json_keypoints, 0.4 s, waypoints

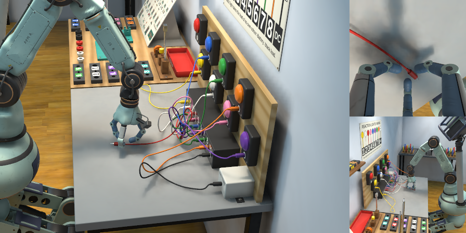R 337 -66 15, -12 -2 -99, -98 -14 12, 30, tips 0 -22 133, 20 12 132, -20 11 133. Base. Camera 202 -1495 988, 18 84 -52, 98 -19 4
{"arm": {"points": [351.4, -63.5, 133.9, 361.3, -62.4, 11.7, 312.1, -69.2, 17.9], "thumb": [0.0, -22.4, 132.7], "index": [20.4, 11.8, 132.5], "middle": [-20.1, 11.5, 132.7]}, "base": [0.0, 0.0, 0.000]}

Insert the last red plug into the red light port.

{"arm": {"points": [351.7, -63.2, 119.8, 362.0, -62.0, -2.4, 312.9, -68.9, 3.6], "thumb": [0.0, -22.6, 131.9], "index": [20.9, 12.5, 132.5], "middle": [-20.7, 11.8, 132.3]}, "base": [0.2, 0.0, 0.000]}
